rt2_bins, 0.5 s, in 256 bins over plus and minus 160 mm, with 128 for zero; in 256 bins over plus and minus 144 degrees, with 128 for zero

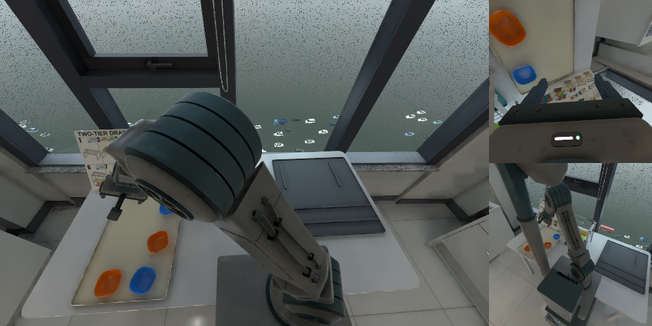R 338 524 264, 20 57 -80, -7 82 57, 93. Base. Camera 1 146 790, 66 -4 -75, -6 -100 0

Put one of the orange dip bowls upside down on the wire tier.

0 84 108 64 116 113 135 39 128 128 128
